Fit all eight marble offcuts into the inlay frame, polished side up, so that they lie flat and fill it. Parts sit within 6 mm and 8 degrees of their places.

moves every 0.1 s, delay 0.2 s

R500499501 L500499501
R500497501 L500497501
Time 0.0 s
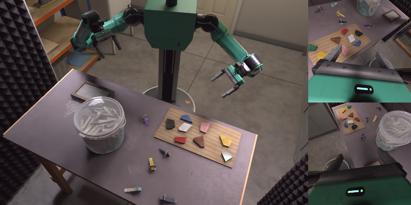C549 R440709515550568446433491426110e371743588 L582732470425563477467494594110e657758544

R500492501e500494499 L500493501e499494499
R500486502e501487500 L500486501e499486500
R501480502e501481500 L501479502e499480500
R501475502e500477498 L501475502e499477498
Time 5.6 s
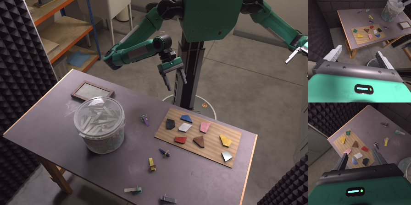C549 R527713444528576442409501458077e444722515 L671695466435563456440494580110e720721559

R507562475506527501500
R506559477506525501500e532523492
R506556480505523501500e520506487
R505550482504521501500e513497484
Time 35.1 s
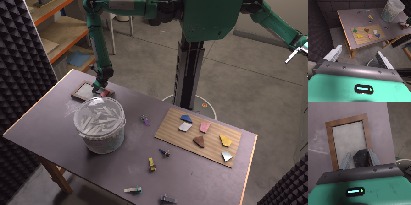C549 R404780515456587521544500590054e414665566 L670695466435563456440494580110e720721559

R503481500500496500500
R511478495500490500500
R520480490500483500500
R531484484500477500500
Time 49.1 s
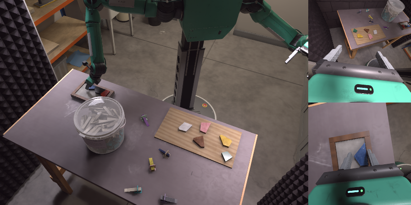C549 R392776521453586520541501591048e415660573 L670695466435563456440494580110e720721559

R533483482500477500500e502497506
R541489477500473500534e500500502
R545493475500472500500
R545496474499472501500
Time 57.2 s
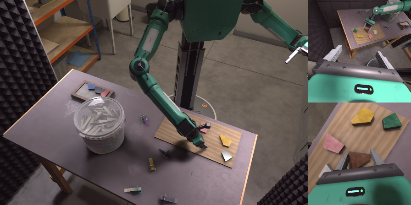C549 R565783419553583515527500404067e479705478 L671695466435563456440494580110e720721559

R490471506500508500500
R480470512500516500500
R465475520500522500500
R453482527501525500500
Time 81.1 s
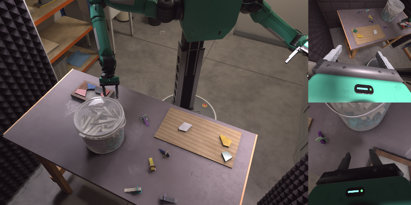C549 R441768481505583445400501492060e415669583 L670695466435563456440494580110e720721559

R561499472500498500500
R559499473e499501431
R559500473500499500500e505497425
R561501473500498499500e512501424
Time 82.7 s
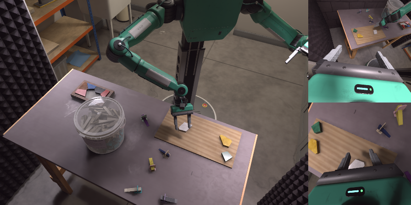C549 R543768426509583445401500484060e459681483 L671695466435563456440494580110e720721559

R556499465500498500500e556506474
R554499466e555506479
R551499467499499499500e555507483
R547501470499499499500e554509487
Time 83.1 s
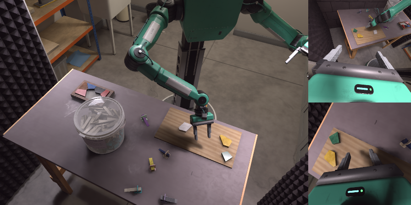C549 R567768411511583445402500481060e483683472 L671695466435563456440494580110e720721559

R542502473499498500500e550508491
R537502476
R530504479
R523506484
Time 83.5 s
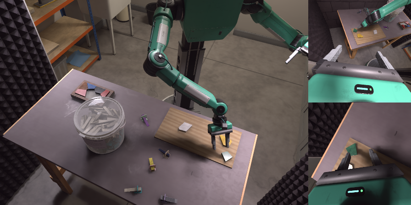C549 R587769398511583445402500479060e504686467 L671695466435563456440494580110e720721559

R515509489
R509509493499499499500
R503507497
R499505500
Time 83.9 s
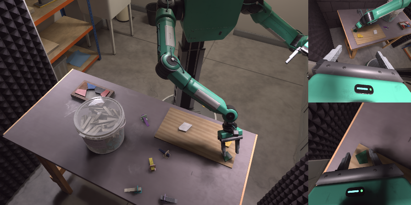C549 R595773393512582444402500479060e515691468 L671695466435563456440494580110e720721559

R498503501
R498500501500500500500
hold
hold
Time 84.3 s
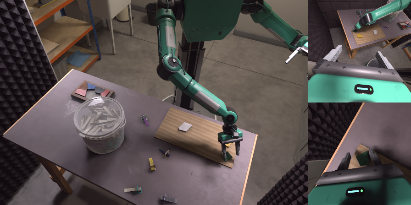C549 R595775392513582444402500478060e516692468 L671695466435563456440494580110e720721559

hold
hold
R498499500
R497499500
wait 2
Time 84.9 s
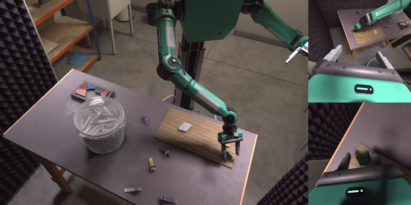C549 R595775392512582444402500478060e515692468 L671695466435563456440494580110e720721559

hold
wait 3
R498508501
R498517501
R498518502
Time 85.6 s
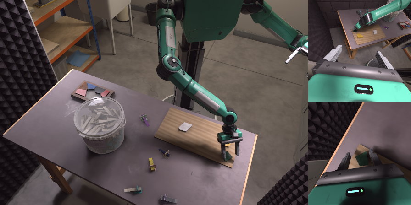C549 R595776392513582444402500478060e516693468 L671695466435563456440494580110e720721559

R498513502
R499506501
hold
hold
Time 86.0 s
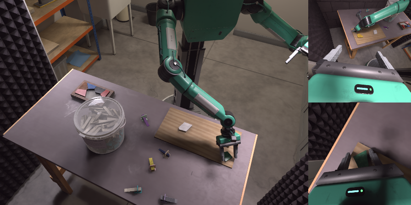C549 R595782392513582444402500478060e517697469 L671695466435563456440494580110e720721559

hold
R498499502500500500496
hold
R499499501
hold
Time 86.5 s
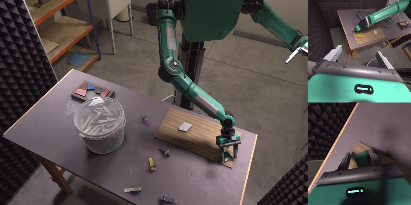C549 R594782392512582444402500478060e517697469 L671695466435563456440494580110e720721559

hold
R499499501500500500496
hold
R498499501500500500496
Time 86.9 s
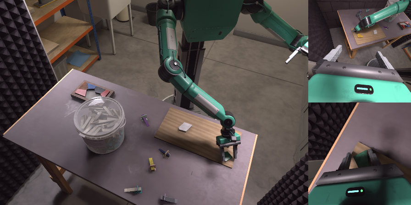C549 R595782392512582444402500478052e517697469 L671695466435563456440494580110e720721559

hold
R499499501500500500496
hold
R499499502500500500496
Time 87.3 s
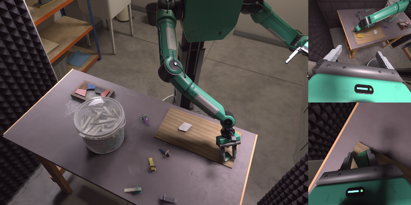C549 R594782392512582445402500478046e517697469 L671695466435563456440494580110e720721559

hold
hold
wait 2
R499488501
R497477502500501500500
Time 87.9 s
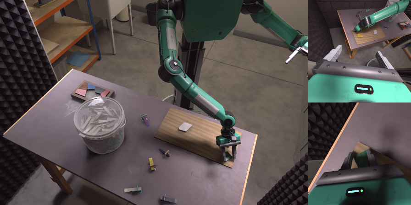C549 R595782392512582445402500478045e517697469 L671695466435563456440494580110e720721559

R486471509500503500500e483480495
R473471518500505500500
R458477528500507500500
R446485536500509500500
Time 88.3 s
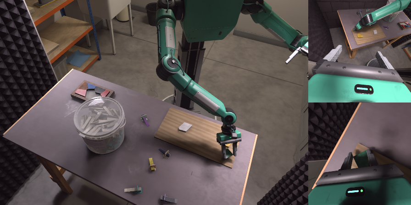C549 R591773395510582444402500481045e509689467 L671695466435562456440494580110e720721559

R440493539500509500500e445490509
R439497540501509501500e448491512
R439499540501510501500e448494516
R440500539501510500500e451498519
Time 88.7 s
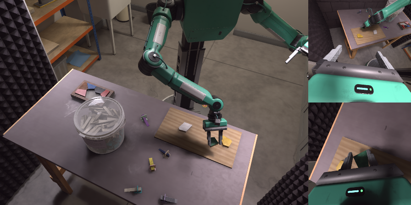C549 R569768409504582443400500493045e484684471 L671695466435562456440494580110e720721559

R438500539500510500500e450498523
R438500538500509501500e451497526
R437500538501509501500e451497530
R437500537501510500500e453498534
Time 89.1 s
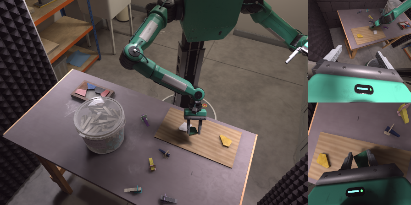C549 R543768426496582443400500508045e462682481 L671695466435562456440494580110e720721559

R437500537500510500500e453496538
R437500536500510500500
R437500534500509501500
R437500534500509501500
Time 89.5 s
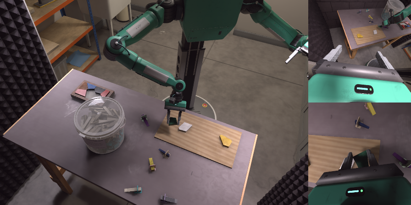C549 R517768441488582444402501521045e441680498 L671695466435563456440494580110e720721559

R437499533500509500500e463492554
R436499532500510500500e466489557
R436499531500510500500
R436500530500509501500
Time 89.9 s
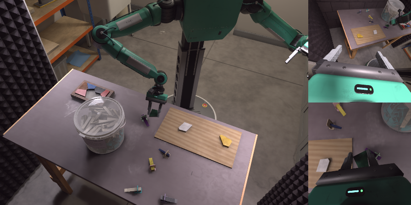C549 R490768455481582446406501534045e424677522 L671695466435563456440494580110e720721559

R435499529500509501500
R435498529500510500500
R435499529500510500500e491490562
R436499528500509500500e495492557
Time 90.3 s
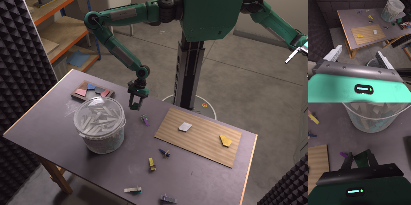C549 R462768468473582450412500547045e415673550 L670695466435563456440494580110e720721559

R439499526500509501500e498494551
R442499523500508501500e501494543
R447501521500508500500
R453502519500507500500
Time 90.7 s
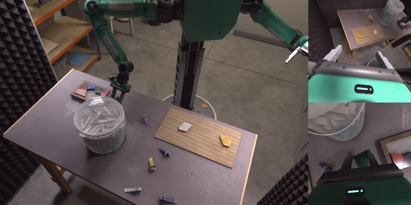C549 R435768479466582454419500559045e414670573 L670695466435563456440494580110e720721559

R461504516500506501500
R468505513500505500500
R477508510500504500500
R485509507
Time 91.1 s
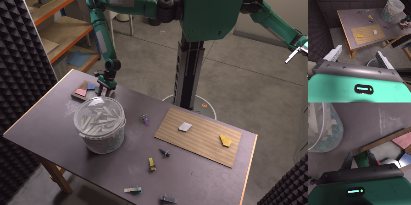C549 R415770487462582458425500566045e415668581 L670695466435563456440494580110e720721559

R493508504
R498506503500501500500
R501503501
R501500501
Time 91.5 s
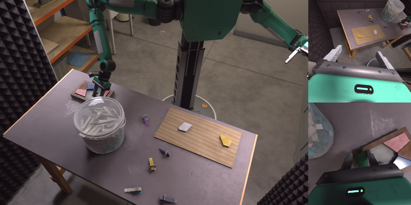C549 R410774489461582459427500568045e415668580 L670695466435563456440494580110e720721559

hold
hold
hold
hold
R502499501
